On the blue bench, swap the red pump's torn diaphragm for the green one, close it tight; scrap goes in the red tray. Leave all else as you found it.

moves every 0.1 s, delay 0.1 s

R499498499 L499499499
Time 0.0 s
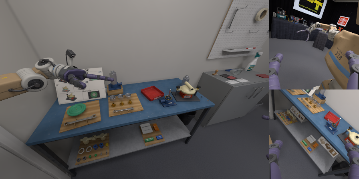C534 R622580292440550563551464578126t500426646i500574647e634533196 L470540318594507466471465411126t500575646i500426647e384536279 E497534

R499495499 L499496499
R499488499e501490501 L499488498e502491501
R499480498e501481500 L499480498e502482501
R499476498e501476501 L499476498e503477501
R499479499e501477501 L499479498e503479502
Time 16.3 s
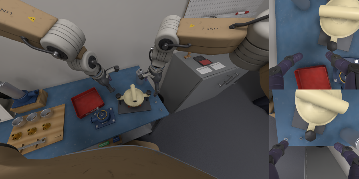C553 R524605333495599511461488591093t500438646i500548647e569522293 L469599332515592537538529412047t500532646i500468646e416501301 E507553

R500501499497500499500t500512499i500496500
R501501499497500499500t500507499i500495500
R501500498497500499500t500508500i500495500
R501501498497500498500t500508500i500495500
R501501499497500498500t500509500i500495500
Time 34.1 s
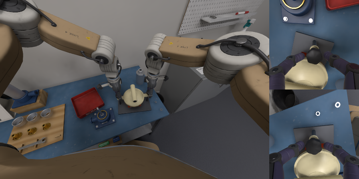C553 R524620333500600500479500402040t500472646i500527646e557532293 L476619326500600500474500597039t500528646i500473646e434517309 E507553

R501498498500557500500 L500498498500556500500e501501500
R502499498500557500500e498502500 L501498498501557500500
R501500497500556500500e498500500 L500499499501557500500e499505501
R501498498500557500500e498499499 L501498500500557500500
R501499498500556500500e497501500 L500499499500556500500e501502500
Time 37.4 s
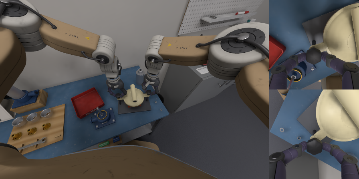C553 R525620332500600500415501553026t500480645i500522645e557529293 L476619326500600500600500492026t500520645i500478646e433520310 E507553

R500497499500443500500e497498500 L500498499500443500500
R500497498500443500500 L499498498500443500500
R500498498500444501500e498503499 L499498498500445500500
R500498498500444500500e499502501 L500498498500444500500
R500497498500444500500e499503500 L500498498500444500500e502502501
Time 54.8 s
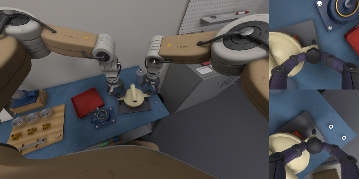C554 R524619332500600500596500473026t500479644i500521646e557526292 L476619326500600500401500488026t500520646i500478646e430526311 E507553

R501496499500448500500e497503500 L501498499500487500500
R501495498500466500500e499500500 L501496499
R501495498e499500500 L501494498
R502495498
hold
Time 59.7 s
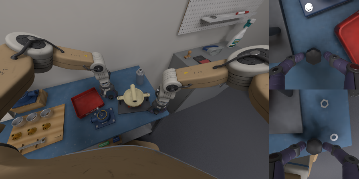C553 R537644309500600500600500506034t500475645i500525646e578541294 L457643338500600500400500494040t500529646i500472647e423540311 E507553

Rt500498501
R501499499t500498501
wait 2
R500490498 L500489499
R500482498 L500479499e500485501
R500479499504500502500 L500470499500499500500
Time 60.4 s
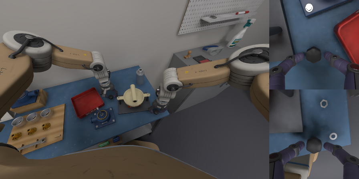C553 R537641309500600501600500506039t500472646i500528646e578540294 L458641339501600500400501494040t500529646i500472647e423539311 E507553

R501481498508500503500 L500465498t500501500i500499500
R502483498512500504500 L502457498500499500500
R502484497514500505500 L505451497500499501500t500502500i500498500
R501485497516500506500 L516451496499498501500
R501485497516500507500 L528457493499498500500t500502500i500498500
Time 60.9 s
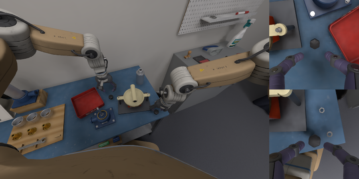C553 R538632309492597522600507506039t500472646i500528646e588533293 L460618338500600500400500492044t500531646i500470647e421523310 E507553

R501487498513500506500 L541469490499498500500t500502500i500498500e531481499
R501489498510500504500 L548478488500498500500t500502500i500498500e540489500
R500493498506500502500 L552483487500498501500i500498500e545494499
L551485487t500502500i500498500e545497497
L548487488500499500500e544497494
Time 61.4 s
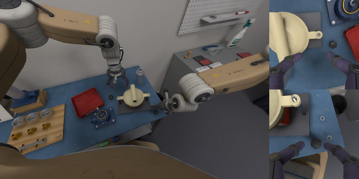C553 R537628309486592536599512508039t500472646i500528646e591532292 L484607333500600500401500488049t500533646i500468647e439517309 E507553

R500499499 L543488489i500498500
L535489491500499499500i500499500
L525492493
L513496495
L503498498
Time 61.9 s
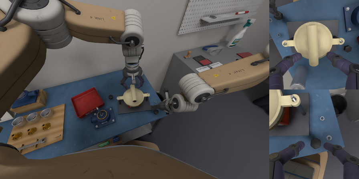C553 R537628309486592536599512508039t500472646i500528646e591532292 L500603329500600500401500487051t500534646i500466647e453516306 E507553

hold
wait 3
R499499499
L498500498
hold
hold
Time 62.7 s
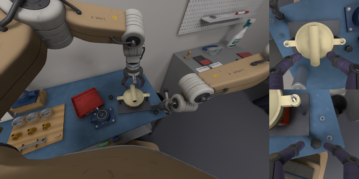C553 R537628309486592536599512508039t500472646i500528646e591532292 L500603329500600500401500487051t500534646i500466647e453516306 E507553

R499499498
hold
L499504499
L499514500501499501500
L499521500t500497500i500505499
L499522499500500500500t500490498i500516496
L499520499t500498500i500504500
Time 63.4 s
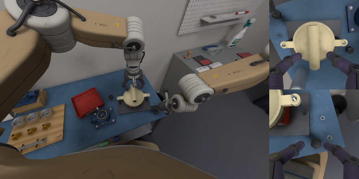C553 R537628309486592536599512508039t500472646i500528646e591532292 L500608329499600500401499486049t500533646i500467646e454520306 E507553

L499518499t500486497i500519495
L499513498t500502501i500495502
L499505498
Lt500507502i500489503
L499499499i500495501
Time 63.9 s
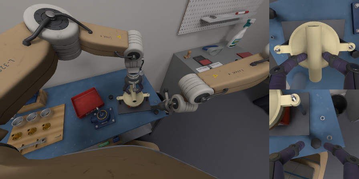C553 R537628309486592536599512508039t500472646i500528646e591532292 L500616329500600500401500486035t500527645i500475646e455525307 E507553

Lt500488500i500511500
Lt500490497i500516496
Lt500496500i500504500
Lt500496499i500506498
Lt500479492i500528488
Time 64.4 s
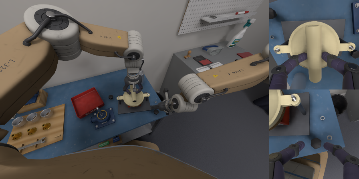C553 R537628309486592536599512508039t500472646i500528646e591532292 L500616329500600500401500486028t500523646i500479646e455525307 E507553

Lt500465482i500546471
Lt500461476i500551462
hold
Li500551462
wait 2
L499489499
L498479499
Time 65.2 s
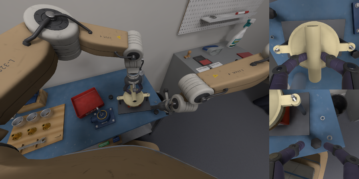C553 R537628309486592536599512508039t500472646i500528646e591532292 L500616329500600500401500487022t500519645i500481646e454525307 E507553

R499498499 L495474501500501500500
L490475506500502500500
L477486517500504500500
L464497527500504500500e482496504
L457504533500505500500e481501505
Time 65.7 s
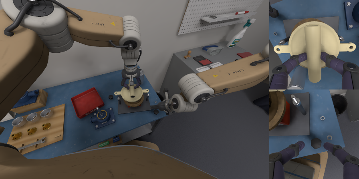C553 R537628309486592536599512508039t500472646i500528646e591532292 L495607333500600500401500490022t500519645i500480646e450519307 E507553

L456504534500505500500e483503504
L457505532500505500500
L456504533501505501500
L457504533501505501500
L459505532501505500500e501522504
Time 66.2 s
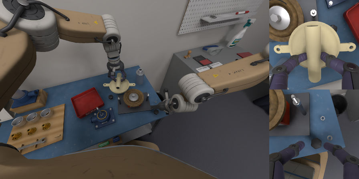C553 R537628309486592536599512508039t500472646i500528646e591532292 L471610352500600500400500499022t500519645i500480646e441521310 E507553

L461514530501505500500
L465524525501505500500
L478533516501506501500
L491538506501505501500
L499533499501504501500
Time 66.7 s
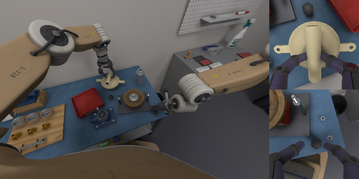C553 R537628309486592536599512508039t500472646i500528646e591532291 L455620365500600499400500508022t500519645i500480646e444535311 E507553

L501524496501502500500
L501512496
L501503497501500500500
hold
hold
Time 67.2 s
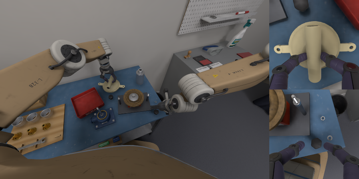C553 R537628309486592536599512508039t500472646i500528646e591532292 L455632366500600500401500512022t500519645i500480646e446544310 E507553

hold
L499497496
L498499493499500500500
L498501488498500499500
L498505487
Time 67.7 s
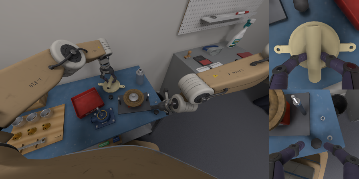C553 R537628309486592536599512508039t500472646i500528646e591532292 L455632365500600499401500512022t500519645i500480646e446544310 E507553

L498507491499500499500
L499509493
L500507496
L500505496t500480491i500531485
Lt500501500i500501500
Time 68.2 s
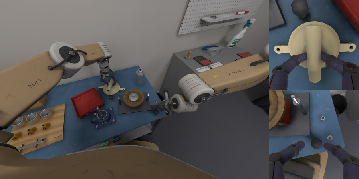C553 R537628309486592536599512508039t500472646i500528646e591532292 L455637363501600497401501512022t500519645i500480646e444546310 E507553

Lt500502500i500498500
L499499497t500503500i500496500
Lt500506500i500493500
Lt500508501i500493501
Lt500505501
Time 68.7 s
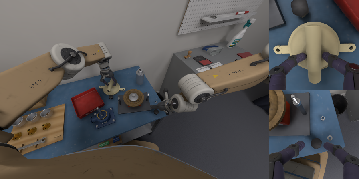C553 R537628309486592536599512508039t500472646i500528646e591532292 L454638363501600498401501512035t500526645i500474646e444547310 E507553

hold
hold
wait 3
L500497495
hold
hold
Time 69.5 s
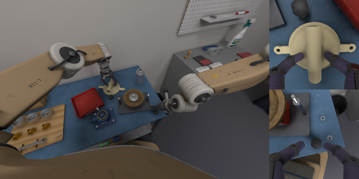C553 R537628309486592536599512508039t500472646i500528646e591532292 L455637362501600498401501512042t500529646i500471647e444547310 E507553

hold
L499489497
L499479497500503500500
L500474496500515500500
L503476493500529500500i500502499e496481502
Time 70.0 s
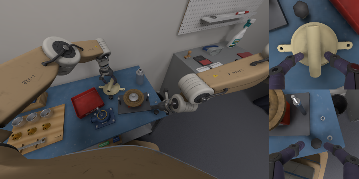C553 R537628309486592536599512508039t500472646i500528646e591532292 L455632362501600498401501516042t500529646i500471647e442543311 E507553

L509482489501540499500i500501500e495489501
L515487485500545499500i500502500e498492499
L518490483500547499500t500499500i500501500e499491500
L520491482500547500500e502488500
L519490482500547500500e503489500
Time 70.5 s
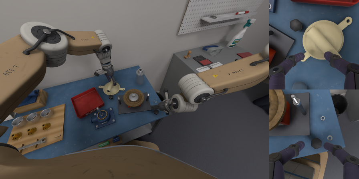C553 R537628309486592536599512508039t500472646i500528646e591532292 L462624356501600499445502583039t500529646i500472647e438533311 E507553

L520491482500548500500i500502500e505490500
L520490483500547499500i500501500
L520491483500547499500t500499500i500501500
L519491483500547499500i500499500e508490498
L520491483500548499500i500501500e510494498
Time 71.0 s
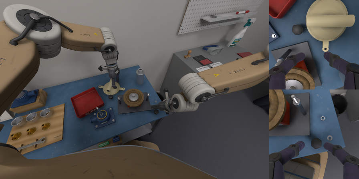C553 R537627309486592536599512508039t500472646i500528646e591532292 L471620349500600499518501598038t500528646i500474646e439526311 E507553

L520491484500547499500i500499500
L520491484500547500500i500501500
L520491483501548500500t500499500e511493497
L519491484501547499500t500499500e510494497
L519492484500546499500t500496500i500506499e514490495
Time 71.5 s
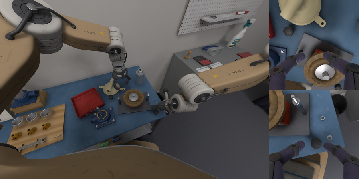C553 R537628309486592536599512508039t500472646i500528646e591532292 L483616341500600500590500543036t500527646i500474646e444521309 E507553

L519491484500547500500t500499500i500501500e517490494
L519490484500546500500i500499500
L520491483500547500500
L520491483500547500500e516492493
L519491484500547500500e514495494
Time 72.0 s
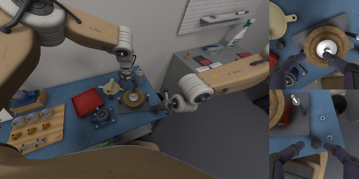C553 R537628309486592536599512508039t500472646i500528646e591532292 L493613333500600500595500468034t500526646i500475646e451515306 E507553

L517492486500542500500e511499496
L514493488500535500500e511500496
L509495492500522500500e507502498
Le502501499
hold
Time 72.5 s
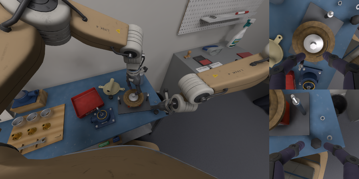C553 R537628309486592536599512508039t500472646i500528646e591532292 L500610328499600500561501421035t500526646i500474646e456513304 E507553

hold
L499499499500500500500
hold
L499505499
L499515500500499499500
L499522501t500497499i500504499
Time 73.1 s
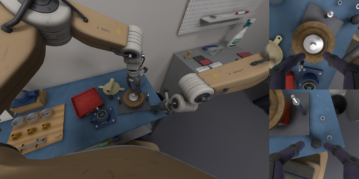C553 R537628309486592536599512508039t500472646i500528646e591532292 L500613329500600500562500421035t500526646i500474646e457515304 E507553

L499523501t500489497i500516495
L499521499500500500500t500496499i500507498
L499518499t500484494i500523491
L499513498t500504502i500494503
Lt500506503
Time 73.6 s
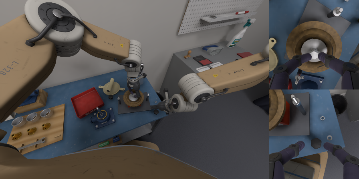C553 R537628309486592536599512508039t500472646i500528646e591532292 L500623329500600500562500422011t500515643i500488642e458522305 E507553

Lt500502502i500498503
Lt500496499i500506499
Lt500494498i500509497
L499498499t500494498i500509497
Lt500495499i500510497
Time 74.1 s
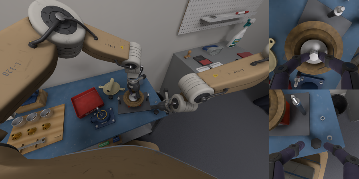C553 R537628309486592536599512508039t500472646i500528646e591532292 L500624329500600500562500422013t500515644i500485645e458523306 E507553

Lt500495499i500511497
Lt500493498i500512496
Lt500492497i500514494
Lt500491497i500516494
Lt500490497i500517493
Lt500489496i500518492
Lt500488495i500520491
Lt500487495i500522491
L500499500t500487494i500523490
Lt500486494i500524489
hold
L500499500t500484493i500525487
Lt500483492i500527486
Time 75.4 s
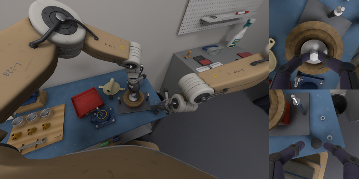C553 R537628309486592536599512508039t500472646i500528646e591532292 L500624329500600500562500421011t500514645i500486646e458523306 E507553

hold
L500499500500488500500t500482491i500528485e498513503
L500499500500466500500t500481491i500529484
L499499500500450500500t500480490i500530483
L499499500501445500500t500479489i500531482
L499499500501443500500i500532482
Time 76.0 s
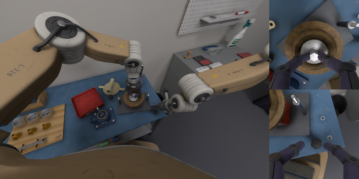C553 R537628309486592536599512508039t500472646i500528646e591532292 L500624329500600500595500469010t500514645i500487645e456529308 E507553

L499499500500442500500t500478488i500533480
L499499500500442500500t500477488i500534479
L499499500500443500500i500535479e500509501
L499499500500443500500t500476487i500536477e501503500
L499499500500443501500e504500498
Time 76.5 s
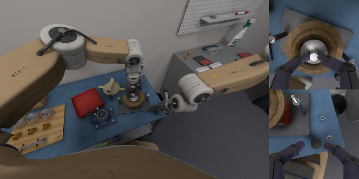C553 R537628309486592536599512508039t500472646i500528646e591533292 L500624329501600499583500556010t500513644i500487645e455534308 E507553

L499499500501443501500t500475486i500538475e504501499
L498499500501442500500e501500500
L498499500500443500500t500474485i500540473
L498499500500442500500e502500500
L498499499500443500500t500473484i500542471e501498501
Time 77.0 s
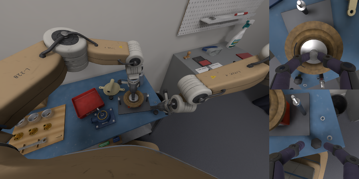C553 R537630309486592536599512508039t500472646i500528646e591534292 L500626330500600500496500600010t500513644i500487645e455536308 E507553

L498499499500444500500e500500500
L499499499500443500500t500471483i500543470e502502500
L499499499500443500500t500471482i500544468e502502500
L499499499500444500500e502501500
L499499499500444500500t500469481i500545466e502501500
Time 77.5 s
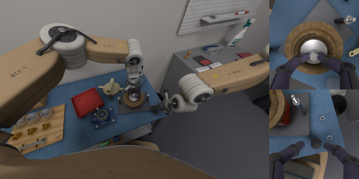C553 R537628309486592536599512508039t500472646i500528646e591532292 L500624330500600500409500541010t500513644i500487645e455533308 E507553

L499499499500444500500e502500500
L499499499500443500500t500468480i500546464e502500500
L499499499500443500500t500468479i500547463e501502499
L500499499500443500500e502502499
L500499499500443500500t500466478i500548461e503501500
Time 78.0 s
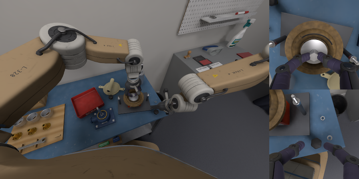C553 R537628309486592536599512508039t500472646i500528646e591532292 L500624330500600500411500454010t500513644i500487645e455533308 E507553

L500499499500444500500
L500499499500455500500t500481490i500529484
L500499499500476500500t500501500i500501500
Lt500502500i500498500
Lt500503500i500496500
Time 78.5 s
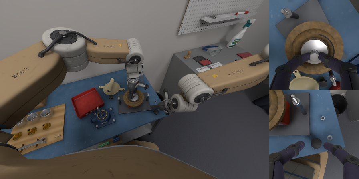C553 R537628309486592536599512508039t500472646i500528646e591533292 L500624330500600500463500407014t500516645i500486646e455536308 E507553

Lt500502500i500496500
hold
hold
Li500498500
L499498499500512500500t500502501i500498501
L499498499500533500500t500503501i500497501e503491500
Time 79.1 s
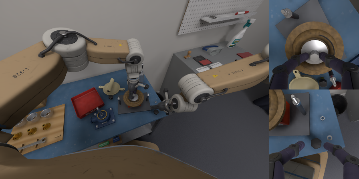C553 R537628309486592536599512508039t500472646i500528646e591533292 L500624329500600500461500408020t500518645i500481646e455535308 E507553

Re500499501 L499499499501549500500t500503501
L498498498500555500500
L499497499500555500500
L499500498500556500500t500501500
L500499499500556499500
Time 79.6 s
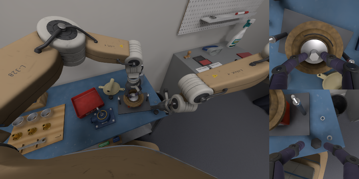C553 R537628309486592536599512508039t500472646i500528646e591532292 L500624329500600500407500463025t500521646i500479647e456530307 E507553

L499498499500557500500
L499498499500556500500e502496499
L499498499500556500500e502499499
L499499498500556500500e501503500
L499499498500555500500
